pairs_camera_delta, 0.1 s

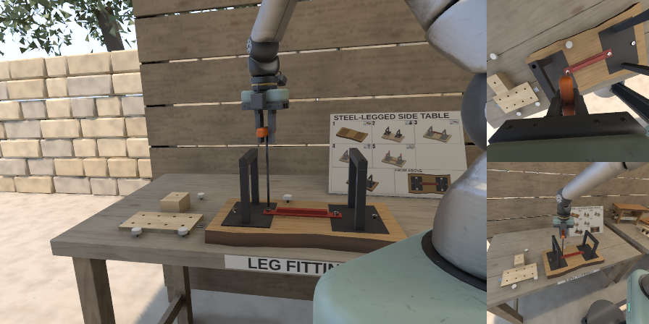R 59 -61 780, 5 97 22, 86 7 -51, 19. Camera 355, -4 -97 -22

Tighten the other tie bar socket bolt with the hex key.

position x=+0 y=-1 z=+0 rotation rx=-1.4 ry=-25.4 rz=-5.3 grip=-9
